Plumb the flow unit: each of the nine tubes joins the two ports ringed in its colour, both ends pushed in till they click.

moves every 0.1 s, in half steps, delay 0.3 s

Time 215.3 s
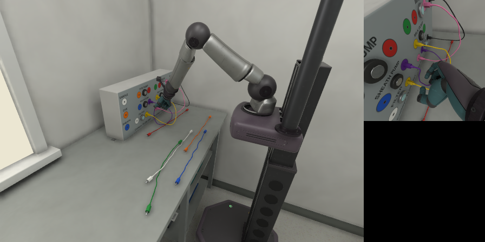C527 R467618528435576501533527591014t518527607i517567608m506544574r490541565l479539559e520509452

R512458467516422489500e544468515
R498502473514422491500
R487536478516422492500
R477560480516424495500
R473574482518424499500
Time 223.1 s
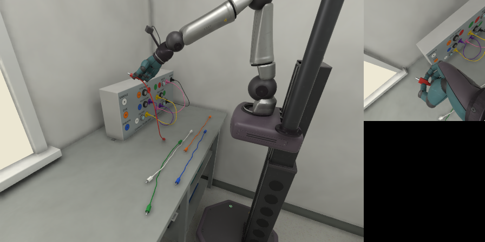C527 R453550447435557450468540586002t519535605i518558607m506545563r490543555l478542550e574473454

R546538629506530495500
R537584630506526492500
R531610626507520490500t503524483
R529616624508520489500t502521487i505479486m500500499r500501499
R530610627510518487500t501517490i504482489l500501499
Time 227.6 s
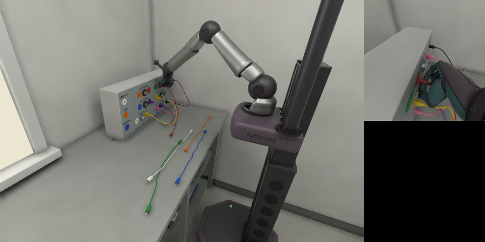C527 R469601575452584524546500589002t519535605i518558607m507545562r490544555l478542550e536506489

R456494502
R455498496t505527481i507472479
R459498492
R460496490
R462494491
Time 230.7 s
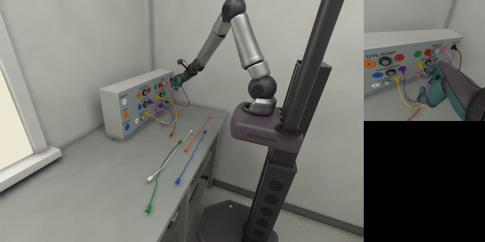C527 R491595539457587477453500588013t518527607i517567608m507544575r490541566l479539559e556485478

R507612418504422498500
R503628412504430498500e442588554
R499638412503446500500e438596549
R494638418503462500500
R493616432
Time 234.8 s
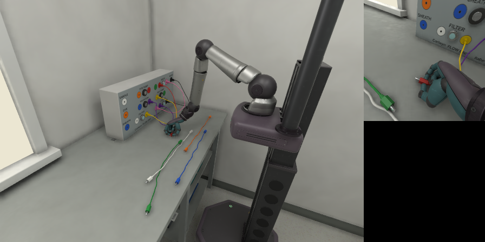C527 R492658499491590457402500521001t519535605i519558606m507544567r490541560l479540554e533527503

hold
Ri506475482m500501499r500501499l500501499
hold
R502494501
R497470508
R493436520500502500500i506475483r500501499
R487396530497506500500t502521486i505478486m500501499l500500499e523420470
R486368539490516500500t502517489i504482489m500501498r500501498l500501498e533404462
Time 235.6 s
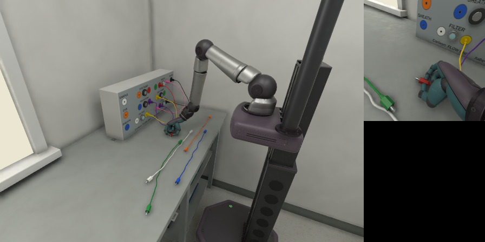C527 R492657499491590457402500521002t519535605i518559606m507545563r490542556l478542551e533527502

R482352544480532500500t501513492i503485492m500501498
R481350546473548502500t501511494i502488494m500500499r499501499
R481352546469560504500m500500501r499501500l500500501
R482356544468568506500
R482358544470572507500
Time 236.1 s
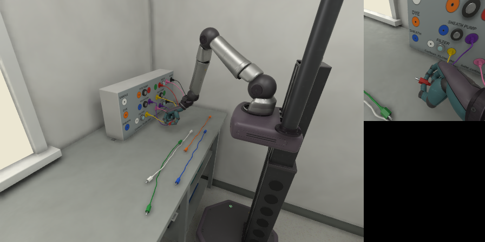C527 R489637506487588454404501529003t518535606i518558607m507546561r490543554l478543549e538511497

R482362544472574507500t501514492i502487493r500500501l501499501
R482374544475576506500i503487493m500499501
R481390546479578504500t502517490i501484491
R481412546484578501500t504520487i498483488
R479432544487578498500t505522485i504480486
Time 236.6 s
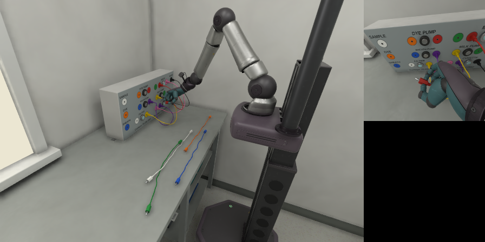C527 R483606515460576449428508569003t518534606i521558607m507546562r489544555l478543550e552492486

R479452544489578494500t505525483i505478484
R479468544489576492500t506526481i506476481
R479482544490574487500t505526481
R476496545488570483500
R468510546486568479500i506476482
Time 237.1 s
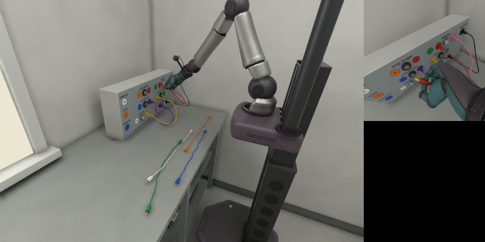C527 R478588526436571470476518595002t517535605i519558607m507545563r490543556l478542551e559482473

R456530542486562479500
R440558533486548482500t504523484i505477484e414562528
R433576522490532487500t504520487i505480487m500501499
R439576512t503516490i504483490m500501498r500501498l500501499
R458560506t502512493i503487493
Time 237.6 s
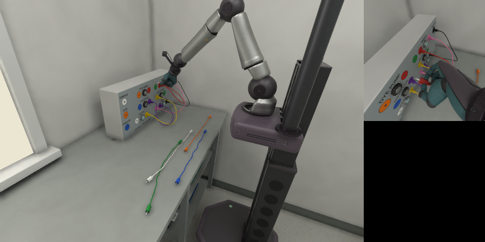C527 R471588537436577497528527592001t518535605i518558607m507545563r490543556l478542551e552484471

R479534502500502500500t501511494i503488494r500500499
Rm500500501
hold
Rt502512493i496488492r500500501l501499501
hold
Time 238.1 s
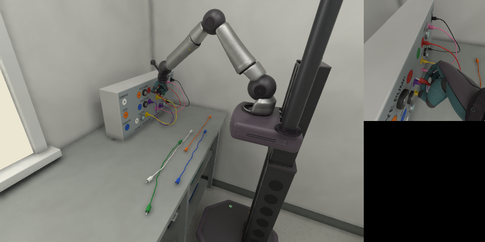C527 R460602540441580502543529586003t519534606i519558607m507546561r490544554l478543550e537497475

hold
hold
Rt503512493i501488493
hold
hold
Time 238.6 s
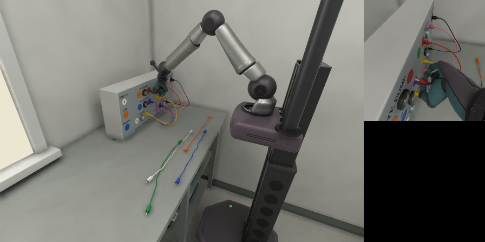C527 R460602540441580502543529586003t518534606i520558607m507546562r490543556l478542551e537497475

hold
hold
hold
hold
hold
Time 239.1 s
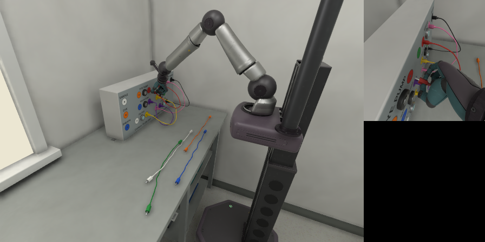C527 R460602540441580502543529586003t520534606i520558607m507546562r490543556l478542551e537497475

hold
hold
hold
hold
hold
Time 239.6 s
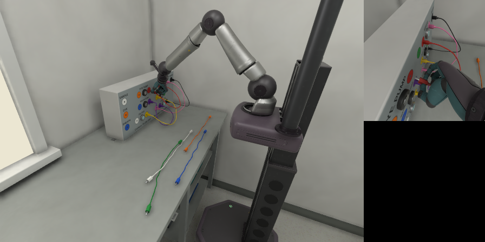C527 R460602540441580502543529586003t520534606i520558607m507546562r490543556l478542551e537497475

hold
R496498505498498493500
R491498508494496488500
R486498512
R487498510
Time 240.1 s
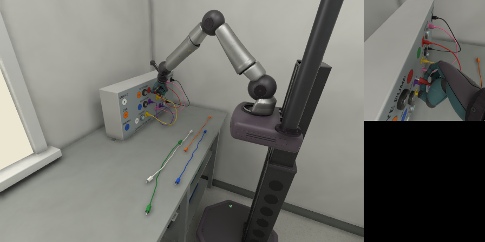C527 R460602540441580502543529586003t520534606i520558607m507546562r490543556l478542551e537497475

R488498509
R489498504
R490498503500500500500
R493496502
R493494502
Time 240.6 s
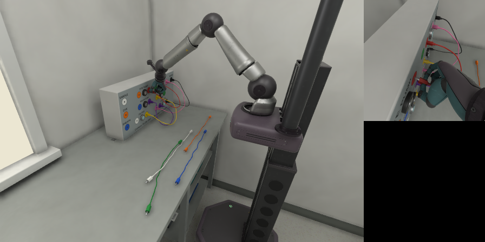C527 R457602542445584499543529586003t520534606i520558607m507546562r490543556l478542551e537499480

R493492502t503515492i502486492m500499501
R492488504t503518489i502483489
R494484505t504521487i504481488
R491480508t504523485i505479486
R487480508t505525483i506477484
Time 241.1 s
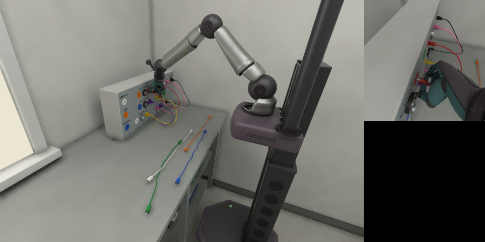C527 R456602542445584499543529586003t519534606i518558607m507545563r490543556l478542551e536500480

R482480507t505527481i506476482
R480482507
R473484510t505526481
R467488510t503525481i506475480
R461492508
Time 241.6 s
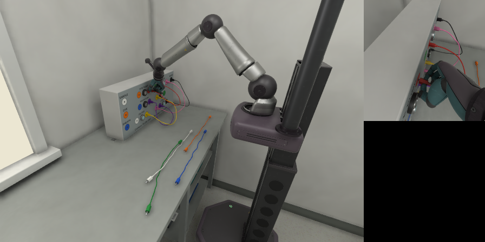C527 R455601543446584499543529585002t518535606i518558607m507545563r490543556l478542551e536501481

R458494503
R463492500t507526482i507472478
R465490496e496512509
R468488496t509523485
R471488498
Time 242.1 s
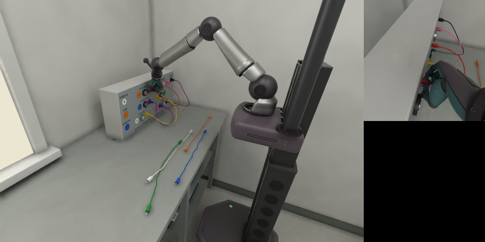C527 R452601544446584499544529585000t513538603i518560608m507545563r490543556l478542551e535503482

R483494502504498508500
R495498506508500513500
R498500506508500513500
hold
hold
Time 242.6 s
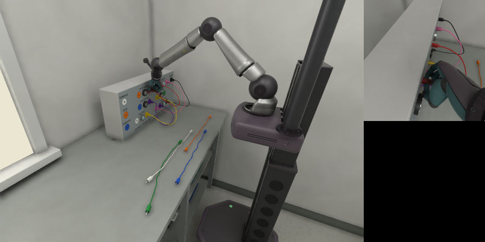C527 R452600544444583500544529585000t512539602i518561608m507545563r490543556l478542551e535503483

R494498505
hold
hold
R498498503t508521487i506473481m500500501r500499501l500500501
R500498500t506510496i503484491m500500502r500498503l500500503
R503498500t504495502i500500498m500500506r500499505l501498506
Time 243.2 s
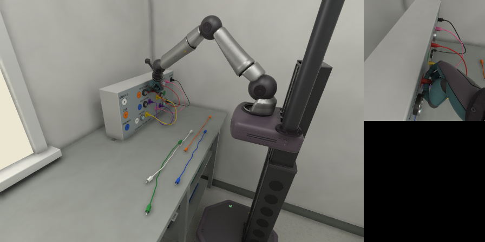C527 R452601544441581502543529585000t513538603i518561608m507545563r490543556l478542551e535502481

R504494498t504490504i499506500m500499506r500498506l501497507
R516476499t504489504i498507499m500499506r500499505l501498505
R533454492502498501500t504489504i498507500m499500505r500499504
R554426471507490498500t503493501i499502500m499500506r500500504l500500502
R572412441512480494500t500499499m500500504
R567422398520466490500t499503498m500500502r500500502
